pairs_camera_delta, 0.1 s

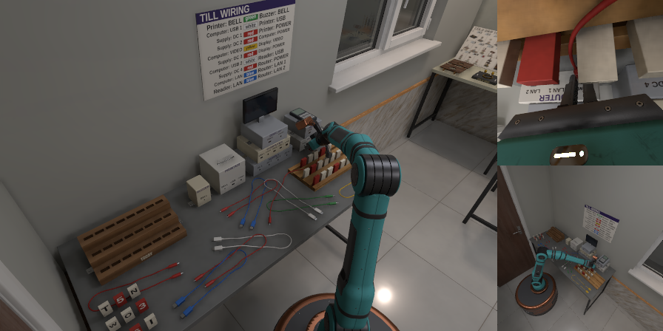R 310 -99 1626, -34 22 92, -77 50 -40, 11. Camera 1807, 0 -77 -64

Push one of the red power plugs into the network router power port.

position x=-3 y=-2 z=+2 rotation rx=-0.6 ry=+0.0 rz=+0.0 grip=-11
